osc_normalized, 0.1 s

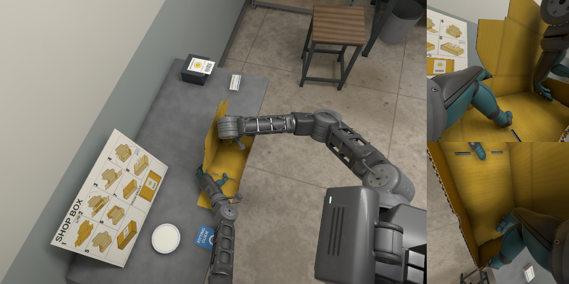R 517 -439 842, -44 -65 -62, 66 24 -71, 68, tips 13 0 124, 21 82 126, 4 84 125, -12 81 122. L 575 -254 822, 11 -78 -61, -92 15 -36, 69, tips 24 -5 121, 21 -89 125, 4 -89 125, -12 -89 122. Base. Camera 347 133 1973, 22 -40 -89, -94 -34 -8

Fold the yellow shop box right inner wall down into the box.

[0.003, -0.004, -0.003, 0.048, -0.058, -0.001, -0.10, 0.000, 0.000, 0.000, 0.000, 0.000, 0.000, 0.000, 0.000, 0.000, 0.000, 0.000, 0.000, 0.000, 0.000, 0.000, 0.000, 0.000, 0.000, -0.53, 0.000, 0.000, 0.000, 0.000, 0.000, 0.000, 0.000, 0.000, 0.000, 0.000, 0.000, 0.000, 0.000, 0.000, 0.000]
